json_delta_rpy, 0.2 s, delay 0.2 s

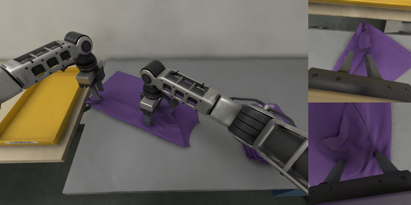R 479 2 818, 1 0 -100, -90 44 -1, 80. L 553 229 872, 0 -1 -100, 99 -14 0, 33. Base. Head 0 49. Camera 118 0 1302, 66 0 -75, 0 -100 0

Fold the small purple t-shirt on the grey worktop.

{"right": {"position": {"x": -12.0, "y": -6.8, "z": -0.9}, "rotation": {"roll": 0.1, "pitch": 0.5, "yaw": 2.1}}}
